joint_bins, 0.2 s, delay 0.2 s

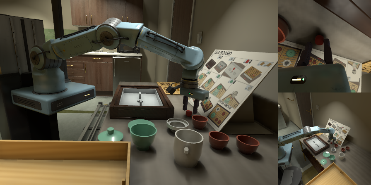R joints 0 69 27 47 -50 81 -71, 750 110 854, 0 0 -100, -93 37 0, 35. Torso joints 508. Base. Camera 855 -548 1098, -42 86 -28, 89 45 3

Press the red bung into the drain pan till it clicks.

128 129 128 128 128 128 128 122 128 128 128 128
